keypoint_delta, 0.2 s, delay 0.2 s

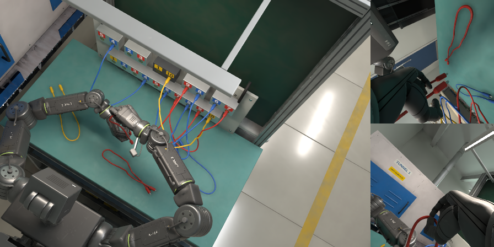R -91 1295 543, -58 68 45, -51 -73 45, 0, tips 16 31 89, 16 44 92, 6 38 53, -9 36 47, -18 35 43. L -25 1527 564, 94 32 -6, 13 -21 97, 13, tips 14 -21 90, 14 -58 91, 5 -36 62, -8 -34 56, -18 -33 50. Base. Camera 1710, 12 92 37, 99 -13 0

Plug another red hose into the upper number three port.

R500500500t501514492i504484488r500500500l501499501 L500500500499502493501499508t501495500i501505500m499500500r500500500l500500500 B500500500
